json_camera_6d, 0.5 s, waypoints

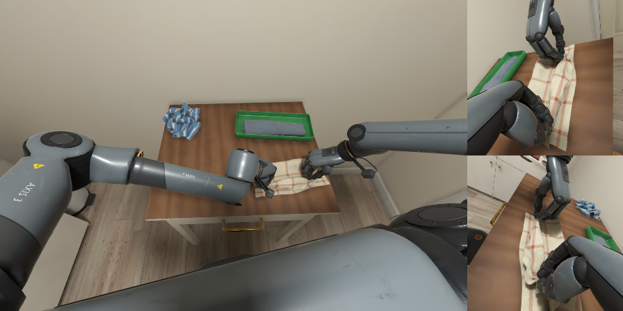R 283 73 673, 4 64 76, -95 -22 23, 0, tips 17 42 122, 24 56 124, 6 56 124, -13 52 121. L 101 102 655, -1 66 75, -67 55 -50, 0, tips 17 -44 121, 24 -53 123, 6 -56 123, -13 -52 121. Base. Head -13 56. Camera 1438, 0 -55 -83
{"right": {"position": [0.283, 0.073, 0.673], "rotation": [-0.314, 0.733, -0.603, -0.949, -0.216, 0.231], "gripper": 0.000, "thumb": [0.017, 0.042, 0.122], "index": [0.024, 0.056, 0.124], "middle": [0.006, 0.056, 0.124], "ring": [-0.013, 0.052, 0.121]}, "left": {"position": [0.101, 0.102, 0.655], "rotation": [0.743, 0.508, -0.435, -0.669, 0.551, -0.499], "gripper": 0.000, "thumb": [0.017, -0.044, 0.121], "index": [0.024, -0.053, 0.123], "middle": [0.006, -0.056, 0.123], "ring": [-0.013, -0.052, 0.121]}, "base": [0.000, 0.000, 0.000], "head": [-0.223, 0.985]}

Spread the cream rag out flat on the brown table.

{"right": {"position": [0.285, 0.085, 0.674], "rotation": [-0.311, 0.760, -0.571, -0.950, -0.256, 0.176], "gripper": 0.000, "thumb": [0.019, 0.052, 0.118], "index": [0.023, 0.049, 0.122], "middle": [0.006, 0.053, 0.123], "ring": [-0.013, 0.052, 0.121]}, "left": {"position": [0.103, 0.113, 0.656], "rotation": [0.741, 0.532, -0.410, -0.671, 0.603, -0.431], "gripper": 0.000, "thumb": [0.018, -0.050, 0.118], "index": [0.023, -0.049, 0.122], "middle": [0.006, -0.054, 0.123], "ring": [-0.013, -0.053, 0.121]}, "base": [0.000, 0.000, 0.000], "head": [-0.223, 0.985]}
